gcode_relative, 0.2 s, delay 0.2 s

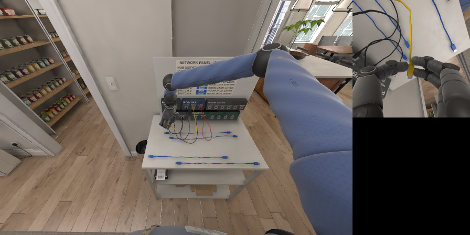R 760 54 168, 4 8 -100, -76 65 2, 7, tips 0 -17 158, 15 9 160, -15 15 160. Base. Head 0 42. Camera 142 -4 811, 74 0 -67, 0 -100 0

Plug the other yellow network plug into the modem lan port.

G91 G1 X17.4 Y-8.8 Z3.6 A0.1 B-0.3 C-8.4 S0.0
